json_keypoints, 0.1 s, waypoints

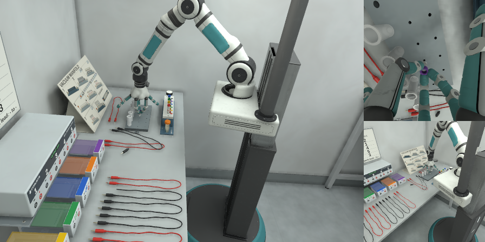R 558 -72 67, 0 0 -100, -49 87 0, 11, tips 0 -15 146, 110 -36 132, 7 10 147, -8 10 147, -112 -36 130. Base. Camera 143 1178 843, 12 -84 -53, -98 -19 9
{"arm": {"points": [558.4, -71.7, 187.2, 566.0, -85.1, 67.2, 550.8, -58.3, 67.2], "thumb": [0.0, -14.8, 146.3], "index": [109.9, -35.7, 131.9], "middle": [7.5, 10.3, 146.6], "ring": [-7.6, 10.0, 146.8], "little": [-112.0, -36.1, 129.7]}, "base": [0.0, 0.0, 0.000]}

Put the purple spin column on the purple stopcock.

{"arm": {"points": [550.6, -83.3, 221.4, 555.5, -92.0, 101.4, 545.6, -74.6, 101.4], "thumb": [0.0, 5.7, 132.6], "index": [104.5, -33.7, 136.4], "middle": [-3.0, -4.1, 135.1], "ring": [4.1, -4.6, 134.1], "little": [-105.8, -34.0, 134.9]}, "base": [0.1, -0.1, 0.000]}
